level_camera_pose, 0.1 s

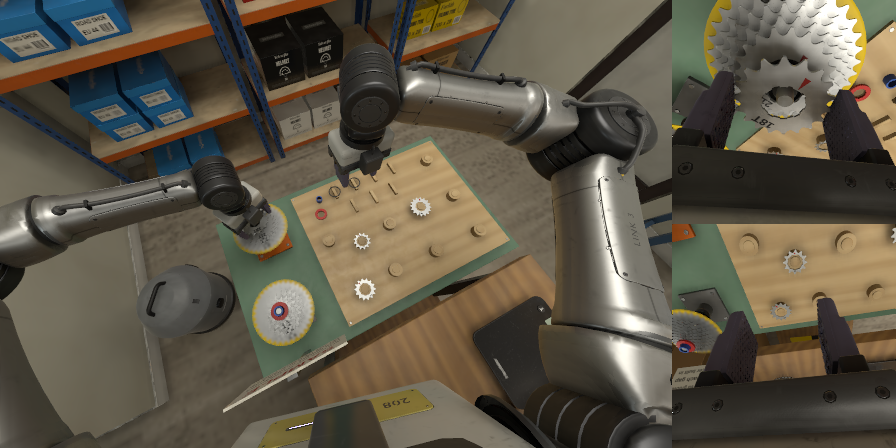R 40 375 258, 0 100 0, 90 0 43, 52. L -211 524 214, 1 100 0, 56 0 83, 74. Base. Camera 688, 0 93 36, 100 0 0
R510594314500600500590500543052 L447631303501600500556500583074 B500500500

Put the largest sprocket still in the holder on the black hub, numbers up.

L447633303500600500556500583066
